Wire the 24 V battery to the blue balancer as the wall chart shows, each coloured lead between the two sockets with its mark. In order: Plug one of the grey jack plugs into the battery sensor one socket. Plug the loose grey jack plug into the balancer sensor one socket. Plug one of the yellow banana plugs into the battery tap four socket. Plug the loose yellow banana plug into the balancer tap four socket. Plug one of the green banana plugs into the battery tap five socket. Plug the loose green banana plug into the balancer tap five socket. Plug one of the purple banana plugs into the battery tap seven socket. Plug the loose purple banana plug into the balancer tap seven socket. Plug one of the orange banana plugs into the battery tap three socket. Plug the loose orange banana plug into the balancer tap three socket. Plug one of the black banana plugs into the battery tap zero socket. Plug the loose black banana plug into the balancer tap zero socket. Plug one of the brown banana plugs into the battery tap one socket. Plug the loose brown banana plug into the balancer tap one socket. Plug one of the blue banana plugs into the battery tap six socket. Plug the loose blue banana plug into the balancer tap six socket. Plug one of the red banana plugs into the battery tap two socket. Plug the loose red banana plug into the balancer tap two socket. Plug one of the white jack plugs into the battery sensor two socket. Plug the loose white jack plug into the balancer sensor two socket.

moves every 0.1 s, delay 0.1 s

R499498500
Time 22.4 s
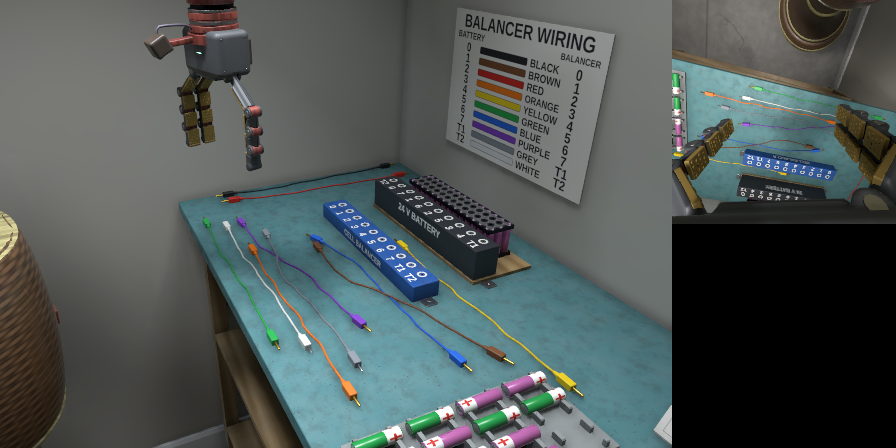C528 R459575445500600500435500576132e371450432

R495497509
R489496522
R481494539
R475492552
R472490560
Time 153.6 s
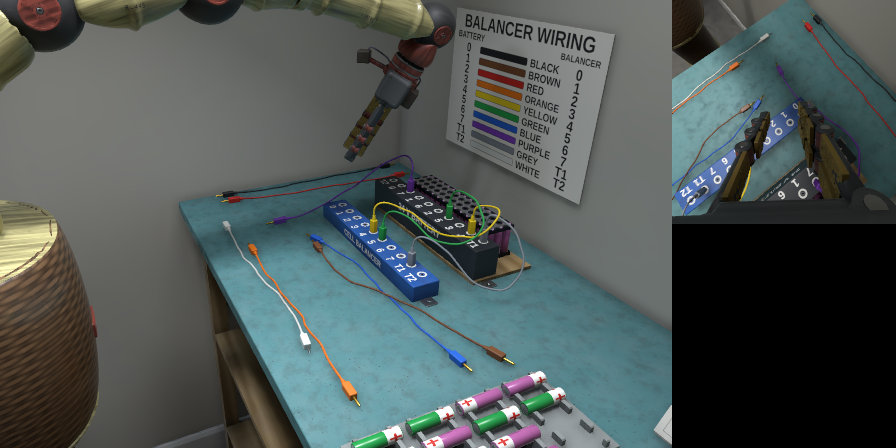C528 R509600525452587507514499599040e451517472

R486498499500469488500
R486498498502468489500
R487499498503468489500
R487499498504469489500
R487499498505469490500
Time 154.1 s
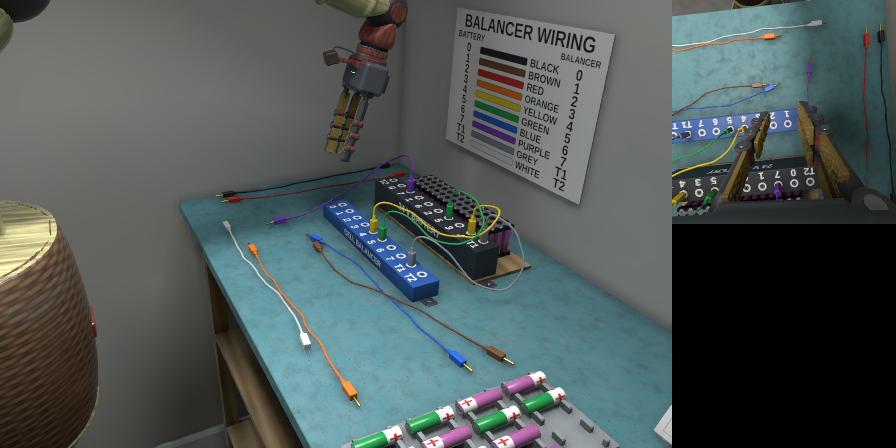C528 R502600526472595488459500591040e438504478

R488498498507469491500
R489498497508469491500
R489499497509469492500
R489499496509469493500
R490499497509469495500
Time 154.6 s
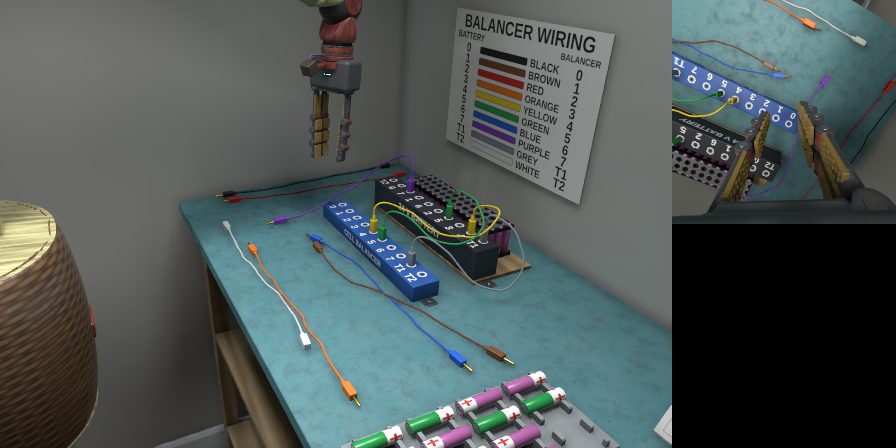C528 R497601525494600492417499556040e424488474

R490499497509469496500
R491500497509468498500
R491500498509468499500
R492499498508468500500
R492499499507467500500
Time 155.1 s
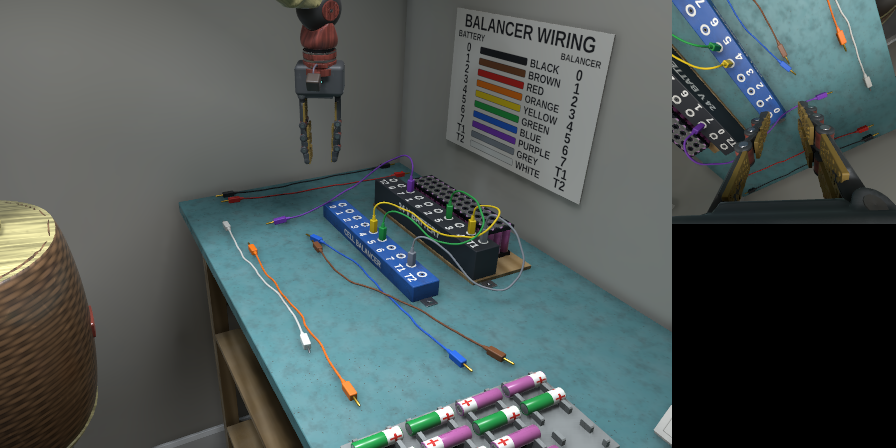C528 R492601524500600507400499503040e417481467

R492499499506467501500
R491500500505467502500
R491500501504467502500
R491500501503467502500
R491499502502467501500
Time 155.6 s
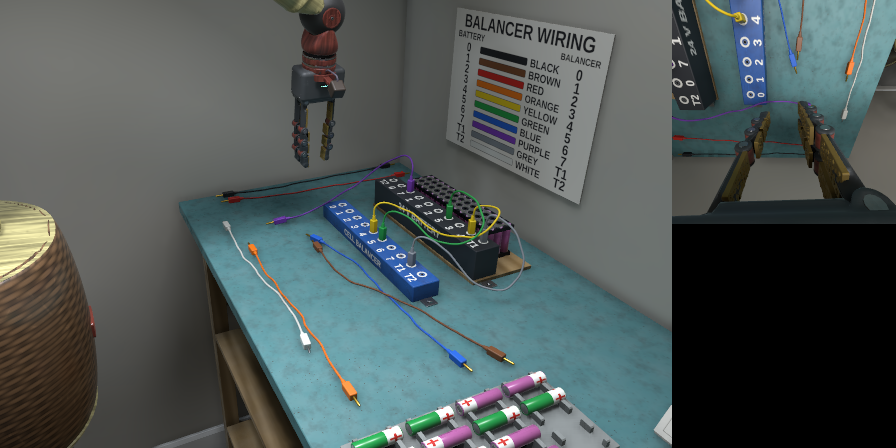C528 R488602525491599513415499447040e417481465

R491499502501466501500
R490500503501466501500
R489500503501467500500
R488500503500467500500
R486500503500467500500
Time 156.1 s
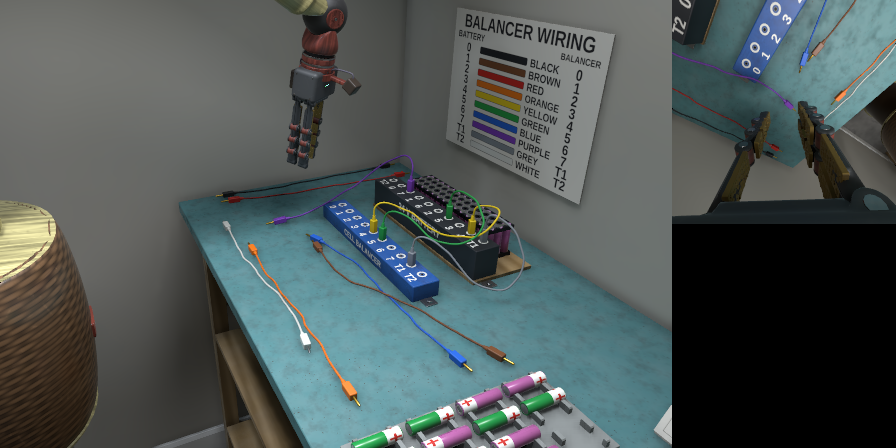C528 R483603527483598507459500409040e419483468

R484501504500467500500
R482502504500467500500
R479504504500469500500
R476506504500473500500
R476508503500481500500
